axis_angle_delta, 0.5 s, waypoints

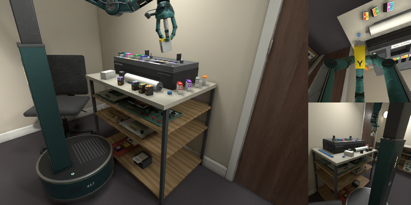R 435 -495 1095, 23 -1 -97, 67 73 15, 21, tips 0 -19 152, 18 10 152, -14 8 151. Base. Camera -183 -1149 1107, 58 71 -38, 78 -63 2

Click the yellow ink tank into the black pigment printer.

position: 6.2 8.2 -5.7; rotation: 0.17 -0.62 -0.76 40.0; gripper: 0.6; thumb: 0.0 1.7 -0.8; index: -2.2 -1.1 -1.3; middle: 1.5 -0.6 -0.8
base: 0.0 0.0 0.0
